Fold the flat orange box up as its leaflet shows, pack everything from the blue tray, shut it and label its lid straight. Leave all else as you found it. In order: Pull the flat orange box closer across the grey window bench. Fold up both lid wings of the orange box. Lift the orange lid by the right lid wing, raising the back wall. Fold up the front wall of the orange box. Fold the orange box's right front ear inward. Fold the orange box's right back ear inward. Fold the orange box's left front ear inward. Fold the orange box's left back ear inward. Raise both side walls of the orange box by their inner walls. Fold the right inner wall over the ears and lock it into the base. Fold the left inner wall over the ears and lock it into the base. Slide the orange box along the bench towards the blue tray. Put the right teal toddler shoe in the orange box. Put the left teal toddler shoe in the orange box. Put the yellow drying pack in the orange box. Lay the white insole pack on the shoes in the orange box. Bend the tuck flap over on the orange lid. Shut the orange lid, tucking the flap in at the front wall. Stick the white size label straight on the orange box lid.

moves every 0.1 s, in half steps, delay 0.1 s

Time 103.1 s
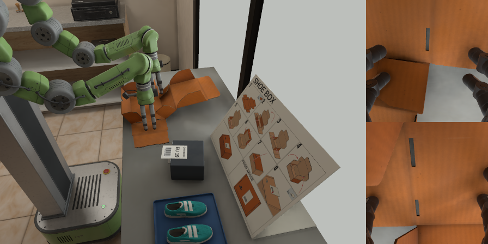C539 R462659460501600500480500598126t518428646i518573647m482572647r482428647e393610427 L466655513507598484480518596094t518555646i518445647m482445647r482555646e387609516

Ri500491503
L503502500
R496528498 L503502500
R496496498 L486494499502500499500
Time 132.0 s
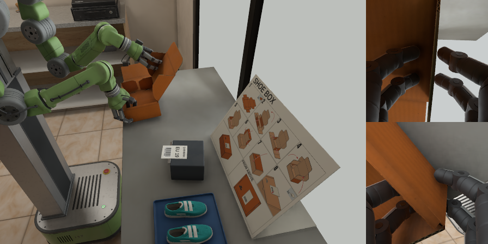C539 R442656458524595520458529414016t518483643i518516643m482513644r482491642e359607410 L469619511578561516480500598025t518522646i518481646m482481646r482520646e356620513

L462474482493502516500i500499500m500499500r500500501e520496496
Rm500478490r500524486 L478490480487506529500r500499500e554494489
L492500478484506534500e571490488
L499506477484506534500t500499500i500502499m500501500r500498499
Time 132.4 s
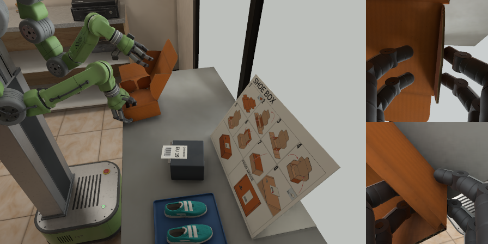C539 R441656458524595521458529414016t518483643i518515643m482513644r482492642e359607410 L460613508571569512482502598032t518524647i518476647m482476646r482524647e358619513

L501508479485506536500t500498500i500501500
L499508480485506536500t500498500i500501500r500499500
L499508477484506534500t500496499i500505499m500504499r500494499
L501510476484506534500t500495498i500509497m500508498r500490497
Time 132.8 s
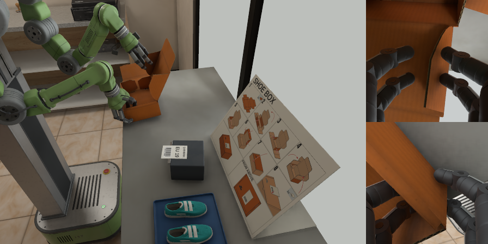C539 R442656458524595521458529414016t518484643i518515643m482513644r482492642e359607410 L460616503552585500484509598029t518523647i518477647m482477646r482524647e372615511

L501510476484508534500m500507498r500490497
L499512474483508533500
L500514472480506532500i500501500
L502518467479506531500t500497500i500503500m500504499r500495499
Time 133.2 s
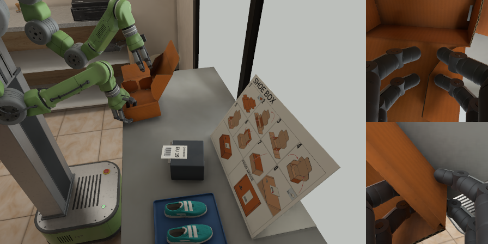C539 R442656458524595521458529414016t519484643i518515643m482513644r482491642e359607410 L460618497529595488486517598017t518518645i518486644m482484644r482517644e382607511

L504524458476506528500t500496499i500504499m500505499r500494499
L506532448475506523500t500495499i500506499m500506499r500494499e527488498
L510544434472504513500t500494499i500507498m500507498r500493498e513510497
L513554422469502503500t500494499i500507498m500507498r500493498
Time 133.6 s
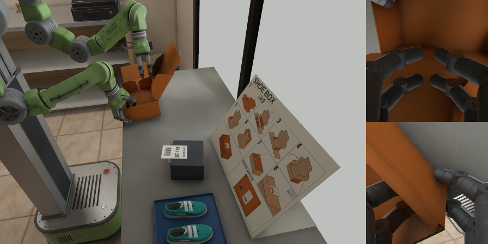C539 R442656458524595520458529414016t519484643i518515643m482513644r482492642e359607410 L460624488508595471485530594009t518514644i518489643m482489643r482511643e388600511

L513560416466500494500t500494499i500508498m500507498r500492498
L514552420468500493500t500494499i500508498m500508498r500492498
L507532450479498494500t500505503i500493504m500494504r500507504
L502510480t500501503i500496504m500497504r500503504
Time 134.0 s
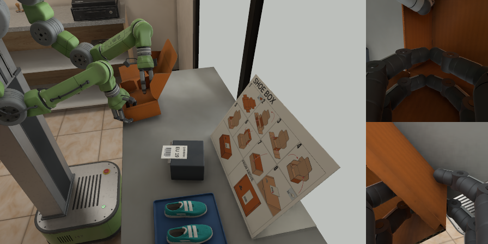C539 R442656458524595521458529414015t519484643i518515643m482513644r482492642e359607410 L464635471507587451486550586000t518509644i518496642m482493643r482506643e388609510

Lt500500502i500498504m500499503r500501503
L497500500499500498500t500497501m500502501
Lt500495500i500504500m500505500r500496500
L499500498t500495500i500504500m500505500r500496500
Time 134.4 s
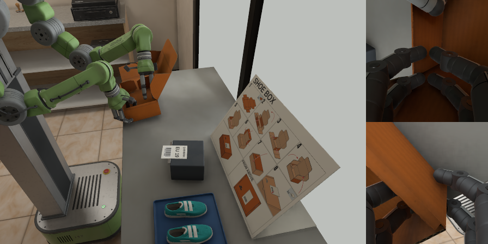C539 R442656458524595521458529414015t519484643i518515643m482513644r482492642e359607410 L464637468509585448486553584001t518509647i518492647m482491647r482508647e387610509

R500500497498502501500 L501498489504500502500t500493497i500511495m500510496r500489496
R502502496497504505500 L505498478508500504500t500483491i500526486m500525486r500475486
R503502495497504505500 L508498472510500502500t500488494i500519490m500518491r500482491
R506502495495504504500 L507498471510500502500t500496498i500508497m500507497r500493497
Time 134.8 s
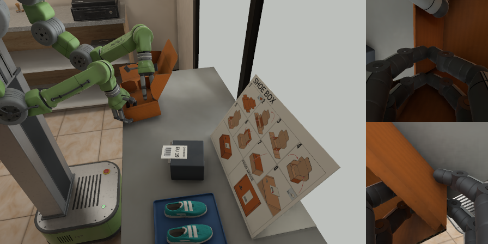C539 R442656457522596519456527414015t519484643i518515643m482513644r482492642e360607410 L464637466508586450486551585000t518506646i518495646m482495646r482505646e388609508

R505504493495504504500 L506496469510500502500t500498499i500505498m500504498r500496498
R503504495497504505500 L507496471510498502500m500504498
R503504495495504507500 L505496472511498504500i500505498m500504498
R503506495495504504500 L504496473510500502500t500497498m500504498r500495498
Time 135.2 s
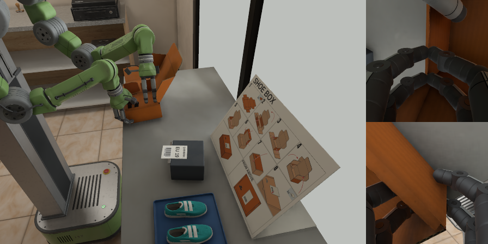C539 R443656456519597515453523415015t519484643i518515643m482513644r482492642e363607412 L466637460506590456484544588000t518507647i518495647m482494646r482506647e392607504

R502504496497502503500 L503498482506500501500m500504498
R500504497i500474485m500480491r500524485 L501500494503500500500m500504498r500496498
hold
Li500504498
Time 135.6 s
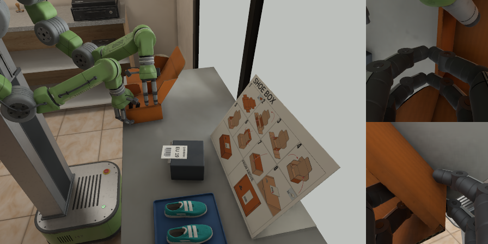C539 R444657456516598512450519415014t519484643i518514643m482513644r482492642e366607413 L467637456505592461483539591000t518507646i518495647m482494646r482506647e395605501

Lt500497499
hold
L500498500
L502498499m500503498
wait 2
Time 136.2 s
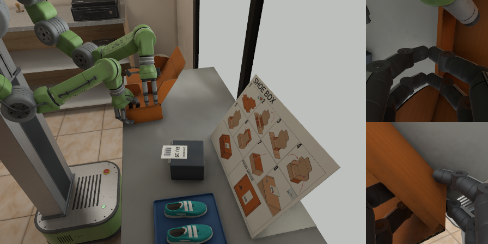C539 R444657456516598512450519415014t519484643i518514643m482513644r482492642e366607413 L467636456505592461484539591000t518507646i518495647m482494646r482506646e395605501

Lt500498498
hold
L497502500
R499506498 L498506501500498500500
L498510501
R499508498 L497512503500498500500
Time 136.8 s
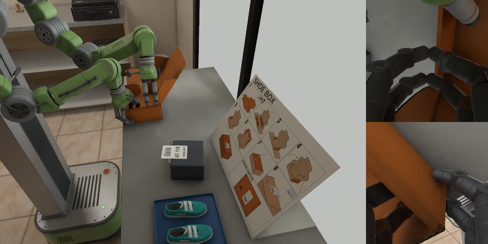C539 R444657456516598512450519415014t519484643i518514643m482513644r482492642e366607413 L467637456505592461483539590000t518508646i518495646m482493646r482506646e395605501

L497510503
hold
L500500500
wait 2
L500508500
